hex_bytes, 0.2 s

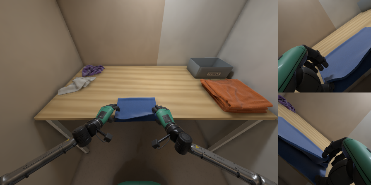R 98 475 327, -17 79 59, -23 -61 76, 42, tips 15 21 124, 21 78 124, 5 76 124, -13 71 122, -27 73 109. L -137 475 337, 26 82 50, -23 56 -80, 36, tips 15 -21 124, 21 -72 125, 4 -72 125, -13 -71 122, -28 -73 109. Base. Head 0 34. Camera 507, 0 66 75, 100 0 0

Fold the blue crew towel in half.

8097EC7DA7D37E48409498008008007FD7E77FE8008008008008008008008008008068287CA800800800A45800800800800800800800800800800800800800800800800800800800800
